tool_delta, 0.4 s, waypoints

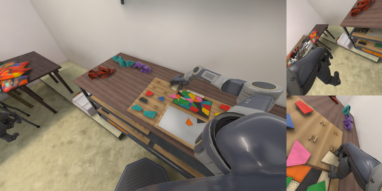R 270 569 577, 3 100 4, -74 0 67, 22, tips 16 21 107, 17 72 107, 6 43 73, -10 40 65, -22 39 59. L -530 406 157, 0 100 0, 52 0 -86, 31, tips 15 -15 108, 16 -79 109, 6 -43 74, -10 -40 66, -21 -39 59. Base. Camera 1417, 0 76 65, 100 0 0

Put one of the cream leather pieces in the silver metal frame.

R500499499500501501497t500500500i500497500m500500499r500500499l500500499 L500500500501499500501t500500501i500501500m500500500r500500500l501500500 B500500499
